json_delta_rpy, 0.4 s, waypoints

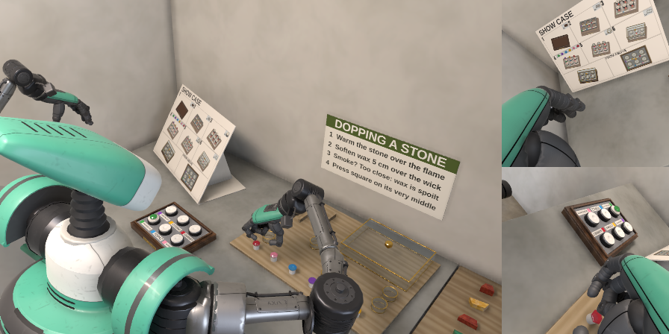R 471 -124 98, 0 2 -100, -23 97 2, 21, tips 17 22 106, 17 72 108, 6 44 74, -10 41 65, -22 39 59. L 331 462 325, 0 0 -100, -100 0 0, 96, tips 15 12 123, 21 -106 124, 4 -106 125, -13 -107 122, -28 -104 102. Base. Camera -309 -636 932, 69 49 -53, 59 -81 1

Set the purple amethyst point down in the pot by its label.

{"right": {"position": {"x": 19.7, "y": -132.9, "z": -20.0}, "rotation": {"roll": -0.1, "pitch": 0.4, "yaw": 1.0}, "grip": 0.21, "thumb": {"thumb_x": 0.0, "thumb_y": 0.2, "thumb_z": 0.8}, "index": {"index_x": 0.0, "index_y": -0.4, "index_z": -0.1}, "middle": {"middle_x": 0.0, "middle_y": 0.1, "middle_z": -0.2}, "ring": {"ring_x": 0.0, "ring_y": 0.0, "ring_z": -0.8}, "little": {"little_x": 0.8, "little_y": 0.1, "little_z": -0.7}}, "left": {"position": {"x": 0.2, "y": 0.2, "z": 0.0}}}
